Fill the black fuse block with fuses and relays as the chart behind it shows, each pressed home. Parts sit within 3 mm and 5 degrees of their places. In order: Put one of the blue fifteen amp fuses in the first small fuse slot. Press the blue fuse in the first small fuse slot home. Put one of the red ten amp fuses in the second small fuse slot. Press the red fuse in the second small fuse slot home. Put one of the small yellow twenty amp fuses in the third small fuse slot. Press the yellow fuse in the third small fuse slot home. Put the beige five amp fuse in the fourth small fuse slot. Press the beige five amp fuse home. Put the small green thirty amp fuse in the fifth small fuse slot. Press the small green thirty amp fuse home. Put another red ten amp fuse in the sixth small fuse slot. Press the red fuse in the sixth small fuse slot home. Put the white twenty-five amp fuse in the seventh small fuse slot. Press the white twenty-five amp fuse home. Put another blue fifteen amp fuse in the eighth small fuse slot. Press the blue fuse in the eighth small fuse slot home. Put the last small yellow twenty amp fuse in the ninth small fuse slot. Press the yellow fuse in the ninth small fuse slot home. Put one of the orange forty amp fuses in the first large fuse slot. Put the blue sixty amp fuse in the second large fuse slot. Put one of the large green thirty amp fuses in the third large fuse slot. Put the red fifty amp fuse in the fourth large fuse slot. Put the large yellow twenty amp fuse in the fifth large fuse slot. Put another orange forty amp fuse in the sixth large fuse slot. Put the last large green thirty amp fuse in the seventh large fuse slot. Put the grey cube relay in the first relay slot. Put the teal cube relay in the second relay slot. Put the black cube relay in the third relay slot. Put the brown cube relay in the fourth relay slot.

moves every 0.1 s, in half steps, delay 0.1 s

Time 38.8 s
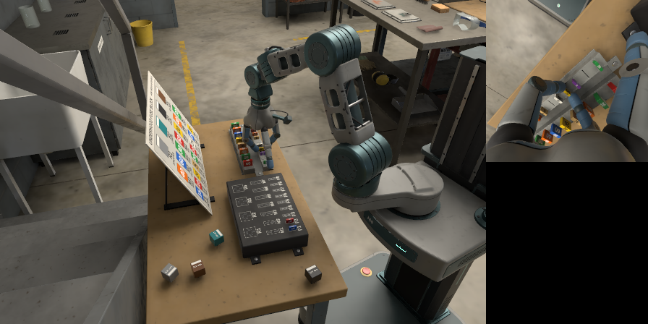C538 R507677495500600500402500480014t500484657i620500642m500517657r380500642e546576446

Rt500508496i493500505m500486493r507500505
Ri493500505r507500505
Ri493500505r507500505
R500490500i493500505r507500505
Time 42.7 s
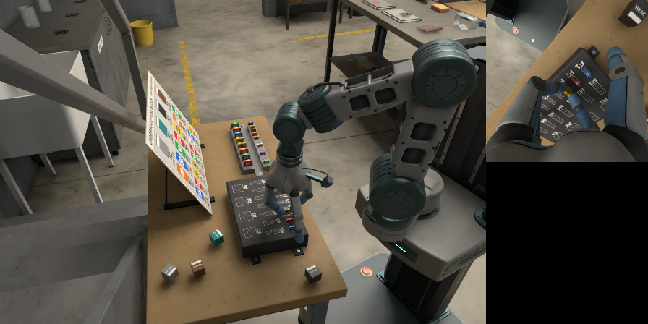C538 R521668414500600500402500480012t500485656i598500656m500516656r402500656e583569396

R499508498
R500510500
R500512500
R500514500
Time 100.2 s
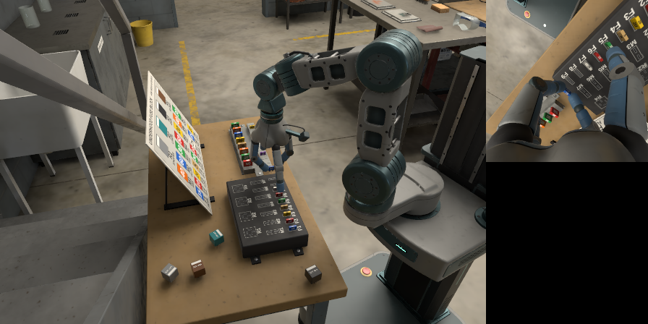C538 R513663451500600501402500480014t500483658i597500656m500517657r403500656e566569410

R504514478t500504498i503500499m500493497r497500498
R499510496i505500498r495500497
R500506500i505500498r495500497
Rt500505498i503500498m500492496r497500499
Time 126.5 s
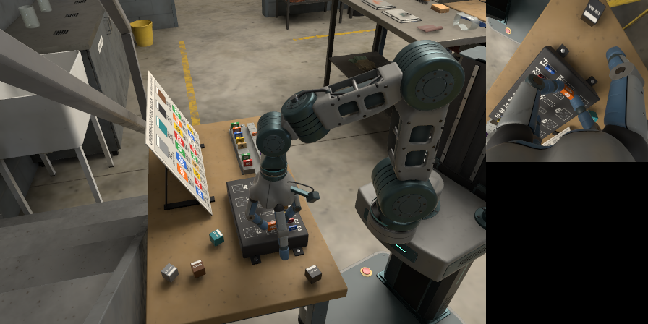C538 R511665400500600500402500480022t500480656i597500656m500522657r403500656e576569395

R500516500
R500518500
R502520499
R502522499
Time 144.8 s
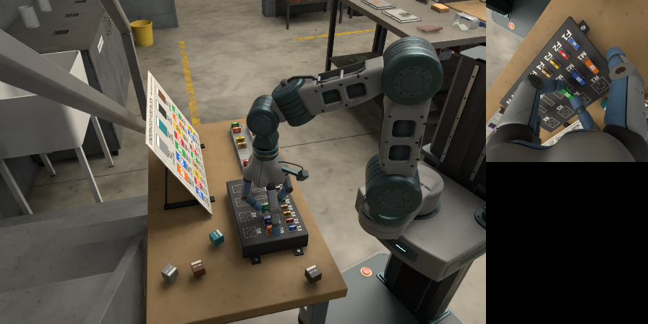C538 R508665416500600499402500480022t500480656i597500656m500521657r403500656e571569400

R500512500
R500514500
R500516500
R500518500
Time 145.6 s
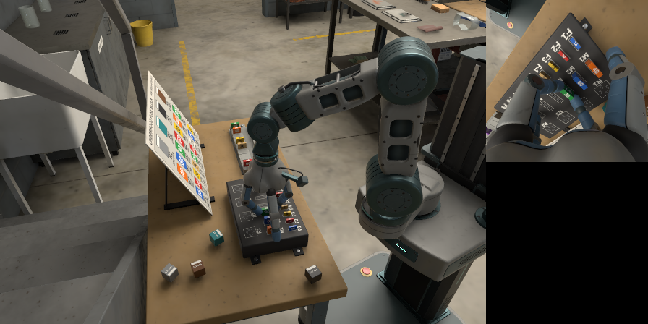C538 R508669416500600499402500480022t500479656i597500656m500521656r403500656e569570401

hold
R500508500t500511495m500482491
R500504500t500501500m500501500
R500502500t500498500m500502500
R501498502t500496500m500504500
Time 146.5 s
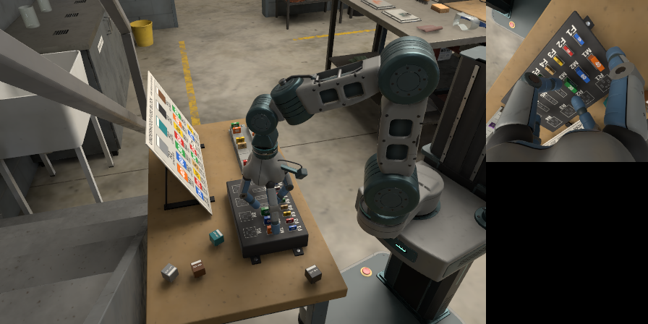C538 R507664419500600499402500480032t500474656i598500655m500525656r402500656e570570401

R479490598t500498501i519500488r485500491
R479498601t500498501i517500489r486500490
R479500601t500498500i513500491r488500491
R479500601i508500493m500501500r490500492
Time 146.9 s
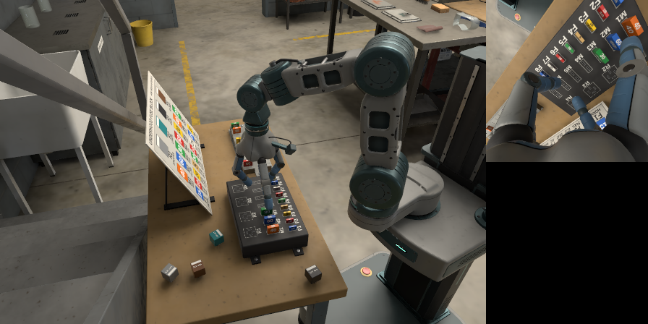C538 R503662438501600498402500480036t500473657i615500645m500528657r387500647e563570409

R480500603t500499500i505500496
R479502601m500501500r496500496
R479506598r497500498
R480514593
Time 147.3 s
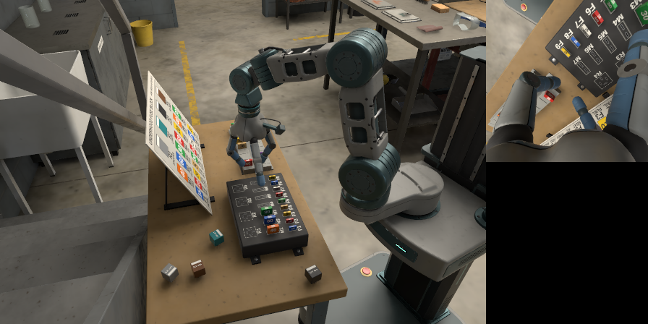C538 R498663462501600498402501480038t500471657i624500638m500529657r377500639e553572422

R486528572
R490540546
R496540519
R499534506
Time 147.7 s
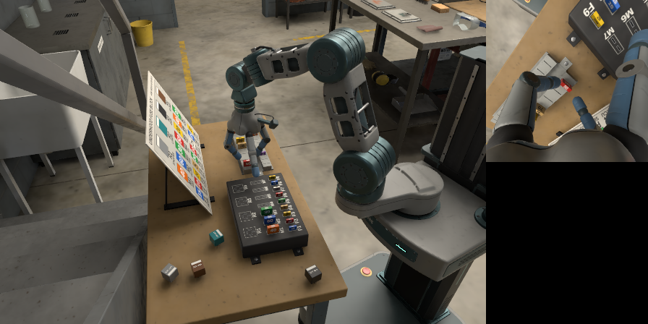C538 R495669476501600498402501480038t500471657i624500638m500529657r376500638e546575434

R500528500
R500522500
R502514499
hold
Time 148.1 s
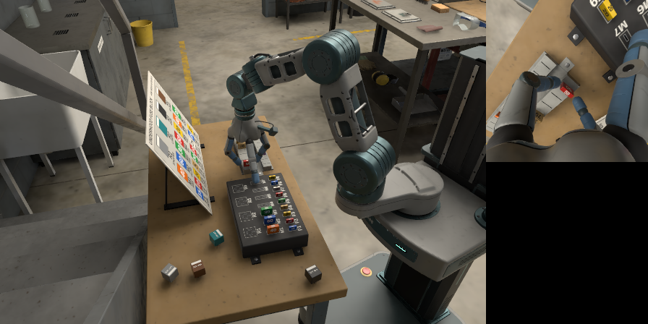C538 R495675476501600499402500480038t500471657i624500638m500529657r376500638e544576436

hold
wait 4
Rt500505500m500495500
hold
hold
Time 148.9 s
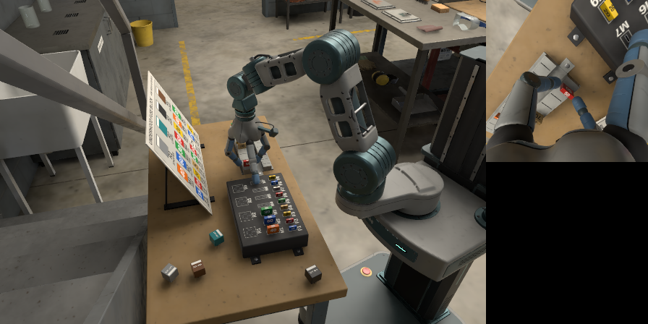C538 R496675476501600499402500480034t500473657i624500638m500527657r376500638e544576436

Rt500505500m500495500
Rt500502499m500496499
Rt500507497i498500502m500489495r503500502
Rt500511494i494500505m500482491r506500505
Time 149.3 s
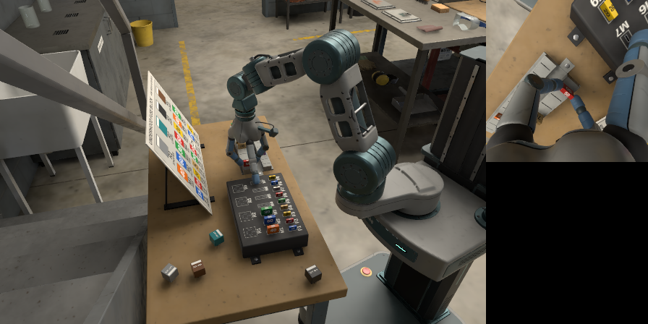C538 R496675476501600499402500480027t500477657i624500638m500523658r376500638e544576436

Rt500513494i493500506m500480490r507500506
Ri493500506r507500505
Ri493500505r507500505
R498500501500500500500i493500505r507500505
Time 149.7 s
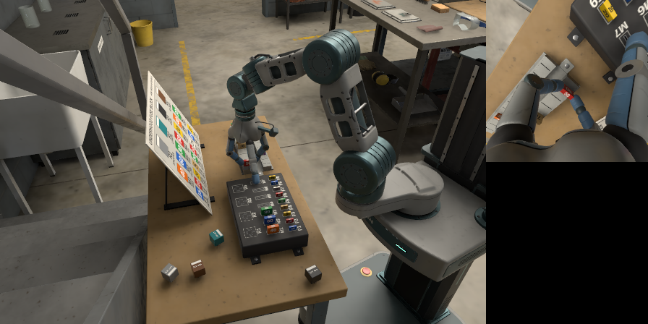C538 R496675476501600498402500480023t500479656i621500641m500521657r384500644e544576436

Ri493500505r507500505
R500502500i493500505r507500505
R500494500t500518491i493500505m500472483r507500504
R500478500t500521488m500467479r507500504
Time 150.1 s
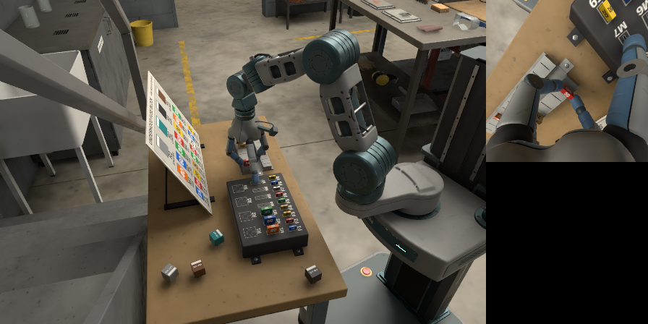C538 R496675476501600498402500480023t500479656i618500643m500521657r390500649e544576436

R501458494i493500505r507500504
R505436482i493500505m500467478r507500504
R508438458i493500505r507500504
R515458425t500520489i493500504
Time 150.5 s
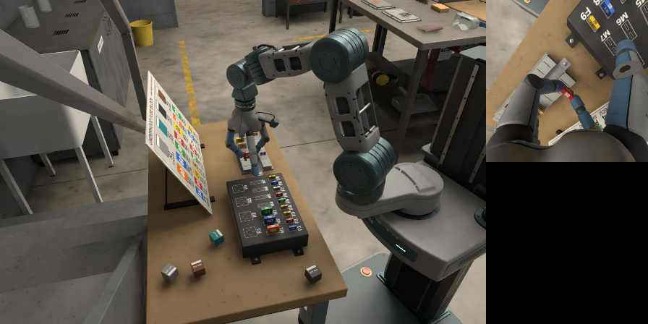C538 R496664473500600499402500480022t500480655i609500650m500521656r398500654e547574433

R519480403i492500504
R522492396
R521498399i494500503
R520500397
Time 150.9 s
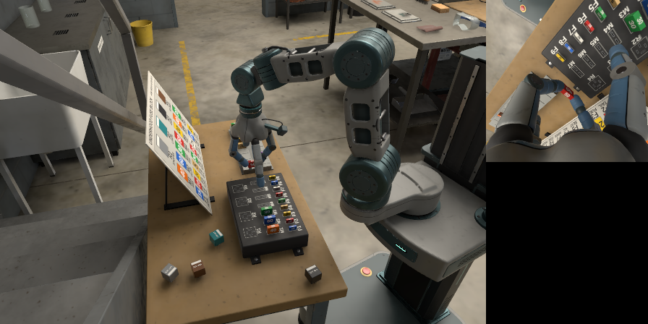C538 R500660453500600499402500480022t500480655i601500654m500521656r403500656e556571419

R522500396e542498440
R521500399
R519504410
R515508432
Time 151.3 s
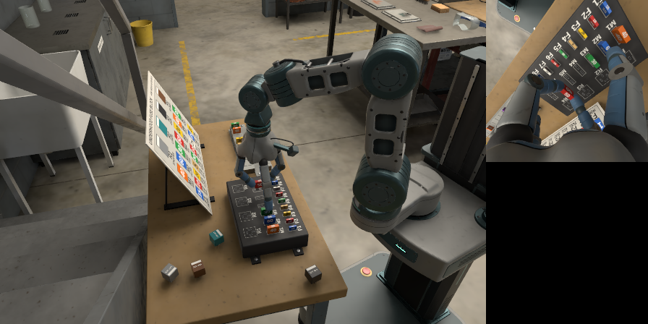C538 R504660434500600499402500480022t500480655i598500656m500521656r403500656e566570407

R508512458
R504514481
R499510496500500500500
hold
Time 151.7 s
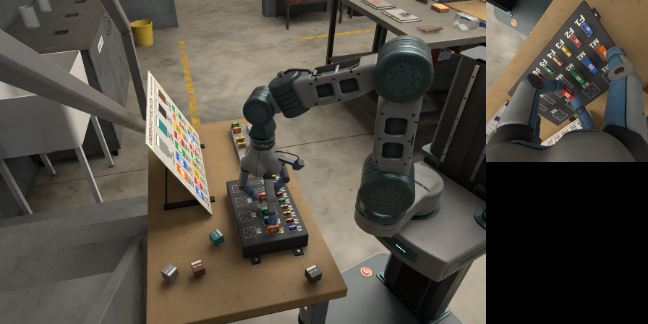C538 R506663423501600499402500480022t500480655i597500656m500521656r403500656e569570403

hold
Rt500519491i509500495m500466478r491500495
Ri514500492r487500493
Ri514500492r486500492
Ri514500491m500467478r487500491
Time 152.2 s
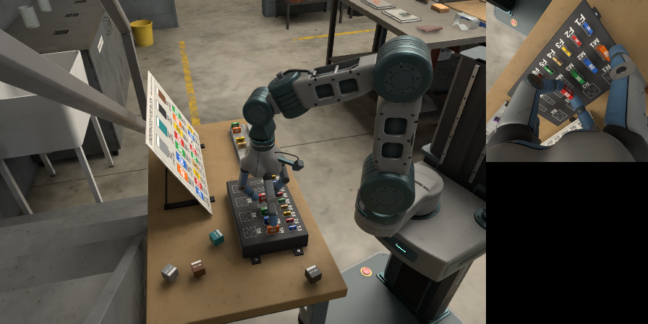C538 R506663423500600499402500480022t500479656i604500652m500521656r396500653e569570403

Ri513500491r491500493
Ri510500492m500468479r491500493
Ri507500494r490500492
Ri504500496r490500492
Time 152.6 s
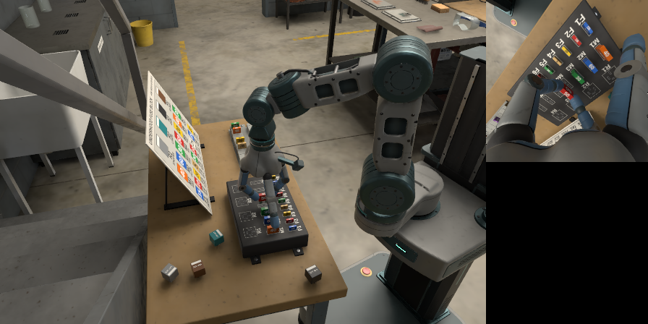C538 R506663423500600499402500480022t500479656i620500642m500520656r383500644e569570403

hold
hold
R500506500
R500512500
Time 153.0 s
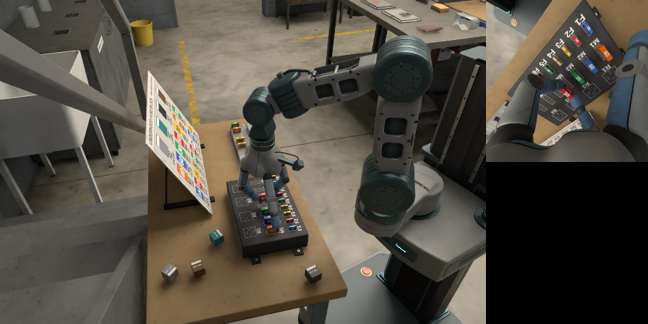C538 R506663423500600499402500480022t500479656i623500639m500520656r374500636e569570403

R500514500
R500512500
R500512500
R500514500
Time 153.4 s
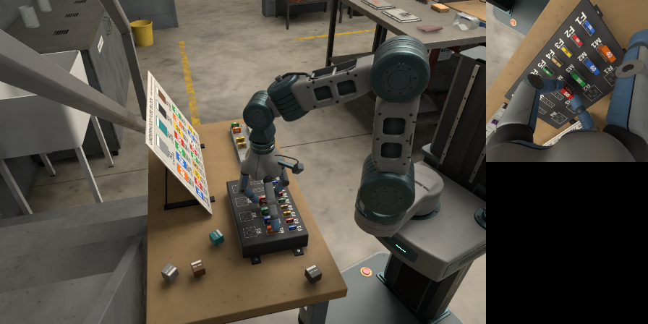C538 R506666423501600499402500480022t500479656i624500639m500520656r374500636e568570403

R500516500
R500518500
R502520499
R502522499
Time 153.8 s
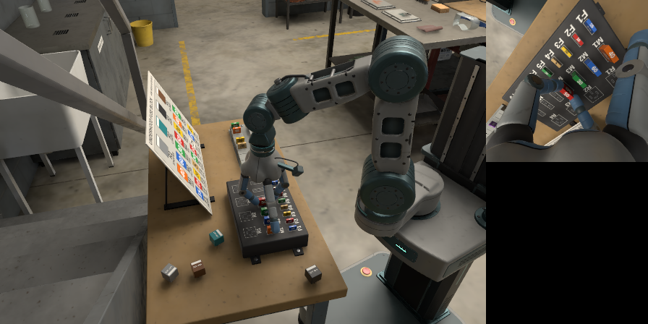C538 R506667423500600499402500480022t500479656i624500639m500520656r374500636e567570404

R500518500
hold
hold
R500508500t500510495i502500498m500483491r499500498
R502504499t500501500i501500500m500501500r500500499
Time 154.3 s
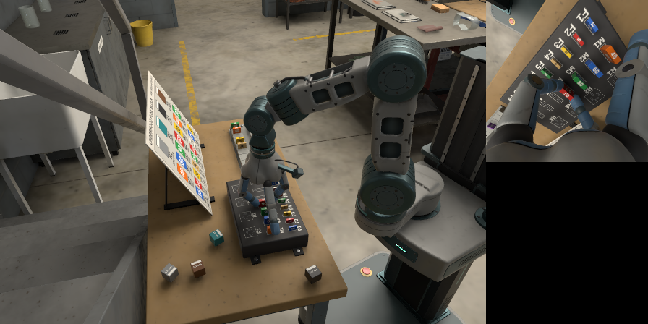C538 R506669423500600499402500480022t500479656i624500639m500520656r374500636e566570404

R502502499t500498500m500502500r500500501
R501498502t500496500i499500501m500504500
R498482511t500496500
R495466528
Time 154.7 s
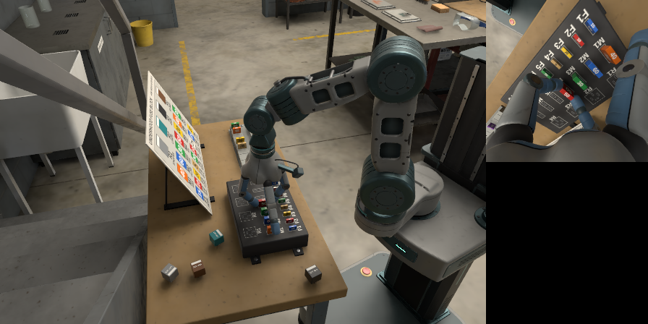C538 R506669423500600499402500480028t500476657i624500638m500523656r374500636e566570404

R489468558t500498500m500502500
R480480585m500503501r501500501
R478492599t500498500m500503501
R478498604t500498501m500503501r501500501
